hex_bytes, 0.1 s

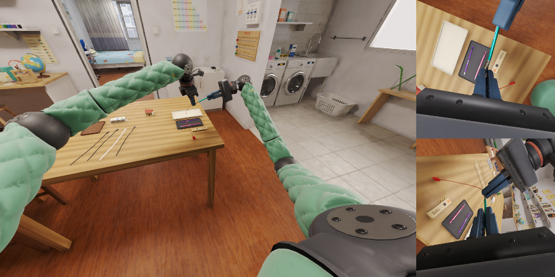R 6 291 750, -93 29 -21, -32 -94 10, 5. L -81 308 714, 13 93 34, 46 25 -85, 3. Camera 486, 0 61 79, 100 0 0

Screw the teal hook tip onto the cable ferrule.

7FF80B80187C7FEA8CF2D7FF800800800800800FF6
